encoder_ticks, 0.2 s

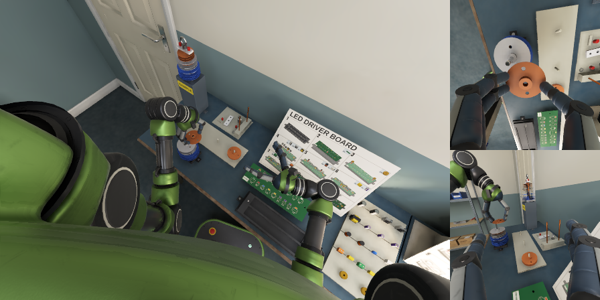R joints 4 -16 110 91 -102 4, 418 -12 221, 53 85 0, 85 -53 0, 126, tips 0 -75 146, 12 74 147, -12 74 147. L joints 19 -3 130 31 -97 141, 439 287 179, 0 0 -100, 85 -53 1, 49, tips 0 33 145, 12 -34 147, -12 -33 147. Torso joints 662. Camera 92 21 848, 43 15 -89, 33 -94 0
2090,1869,3300,3082,891,2097,126,0,-75,146,12,74,147,-12,74,147,2268,2012,3526,2395,939,3653,49,0,33,145,12,-34,147,-12,-33,147,662

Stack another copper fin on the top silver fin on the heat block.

2090,1869,3300,3082,891,2097,126,0,-75,146,12,74,147,-12,74,147,2346,2021,3522,2429,899,3600,34,0,26,144,12,-28,146,-12,-27,146,662
